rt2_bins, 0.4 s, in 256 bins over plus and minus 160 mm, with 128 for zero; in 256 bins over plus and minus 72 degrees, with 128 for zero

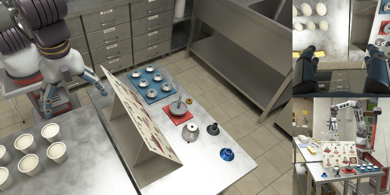R 736 134 1245, 0 0 -100, 0 100 0, 126, tips 18 -74 147, 18 74 147, -18 74 147, -18 -74 147. Base. Camera 1148 121 1657, -58 32 -75, 49 87 -1

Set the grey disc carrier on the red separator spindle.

0 128 128 128 128 128 128 0 128 128 128 128 128 128 128 128 128 128 128 128 127 206 128
